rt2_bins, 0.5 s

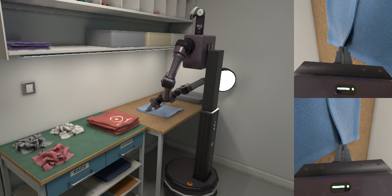R 431 -135 841, 74 0 -67, 67 0 74, 3. L 432 143 842, 74 0 -67, -67 0 -74, 3. Base. Camera -724 1758 1517, 57 -78 -28, -80 -60 3

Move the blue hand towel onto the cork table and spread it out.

0 109 127 121 128 128 128 248 110 130 121 128 128 128 255 128 128 128
